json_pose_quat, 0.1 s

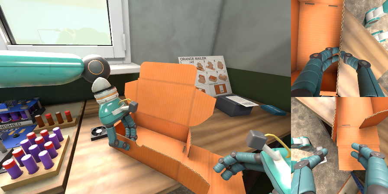R 363 -131 47, 18 54 -82, 95 -31 1, 59, tips 0 -39 145, 12 38 147, -12 37 147. L 440 110 50, -11 -34 -93, -95 30 0, 0, tips 0 7 145, 12 -6 146, -12 -7 145. Base. Head 9 24. Camera 197 15 319, 90 15 -40, 16 -99 0
{"right": {"position": [0.363, -0.131, 0.047], "rotation": [0.172, -0.772, -0.562, -0.241], "gripper": 0.059, "thumb": [0.000, -0.039, 0.145], "index": [0.012, 0.038, 0.147], "middle": [-0.012, 0.037, 0.147]}, "left": {"position": [0.440, 0.110, 0.050], "rotation": [0.146, 0.580, -0.794, 0.108], "gripper": 0.000, "thumb": [0.000, 0.007, 0.145], "index": [0.012, -0.006, 0.146], "middle": [-0.012, -0.007, 0.145]}, "base": [0.000, 0.000, 0.000], "head": [0.163, 0.413]}

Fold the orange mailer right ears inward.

{"right": {"position": [0.317, -0.118, 0.046], "rotation": [0.174, -0.772, -0.562, -0.240], "thumb": [0.000, -0.038, 0.145], "middle": [-0.012, 0.037, 0.146]}, "left": {"position": [0.440, 0.110, 0.040], "rotation": [0.146, 0.581, -0.794, 0.105], "thumb": [0.000, -0.015, 0.132], "index": [0.012, 0.011, 0.138], "middle": [-0.012, 0.009, 0.138]}}
